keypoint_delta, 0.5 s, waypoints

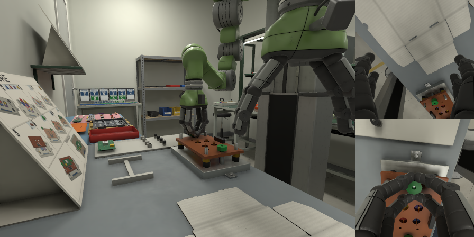R 55 157 665, 0 100 0, 87 0 50, 0, tips 19 -6 146, 18 6 145, -18 3 145, -18 -3 145. L 164 55 271, 0 100 0, -98 0 19, 126, tips 18 74 147, 18 -74 147, -18 -74 147, -18 74 147. Base. Camera 228, 0 16 99, 100 1 0

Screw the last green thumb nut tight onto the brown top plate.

R500500502501499521498499477t499512494i500486492m500484491r500516491 L500500501 B500500500
